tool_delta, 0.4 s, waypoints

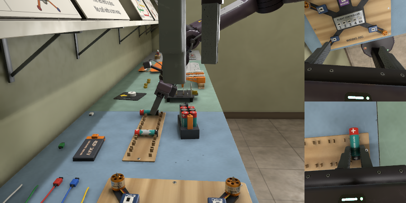R -6 308 910, -42 91 5, 13 0 99, 20. L 46 44 294, 0 100 0, 46 0 89, 110. Base. Camera 333, -1 29 96, 100 4 0

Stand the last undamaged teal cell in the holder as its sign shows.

R508500503501500500515 L500500500500500500500 B500500500
